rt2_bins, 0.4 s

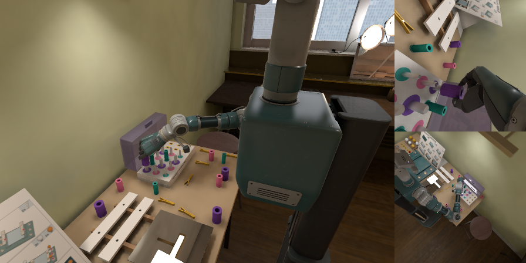R 560 -181 128, 65 -22 -73, 33 95 1, 18, tips 15 23 124, 15 68 126, 7 45 63, -10 43 56, -22 42 51. Base. Camera 66 455 687, 31 -81 -49, -94 -35 -1

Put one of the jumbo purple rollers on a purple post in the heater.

0 128 128 105 128 128 128 204 128 117 130 127 139 130 128 128 128 128 128 128 128 128 128 128 128 128
